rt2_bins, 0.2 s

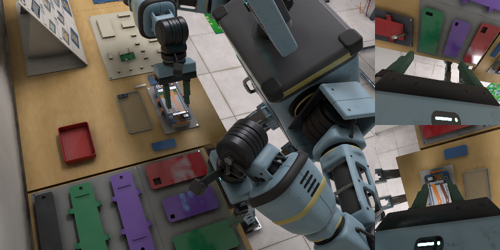R 360 -29 73, 0 41 -91, 100 1 0, 46. L 392 327 152, 0 0 -100, 0 -100 0, 110. Base. Camera 654 612 867, -29 -55 -79, -93 35 9

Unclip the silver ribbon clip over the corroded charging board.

0 124 135 125 128 128 128 148 128 128 128 128 128 128 0 128 128 128
